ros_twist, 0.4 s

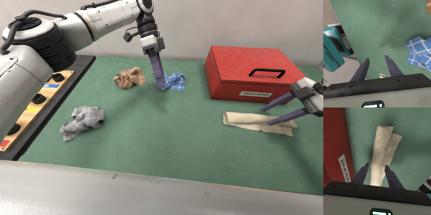R 446 -428 846, 1 31 -95, -100 2 0, 60. L 499 42 943, -45 -30 -84, 88 -1 -47, 60. Base. Head 6 54. Camera 142 7 1268, 58 6 -81, 10 -99 0

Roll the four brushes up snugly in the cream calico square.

right_twist: {linear: {x: 0.001, y: -0.002, z: -0.026}, angular: {x: 0.00, y: 0.00, z: 0.00}}
right_gripper: {position: 0.060}
left_twist: {linear: {x: 0.000, y: 0.000, z: 0.000}, angular: {x: 0.00, y: 0.00, z: 0.00}}
left_gripper: {position: 0.060}
cmd_vel: {linear: {x: 0.000, y: 0.000}, angular: {z: 0.000}}
head: {pan: 0.00, tilt: 0.00}
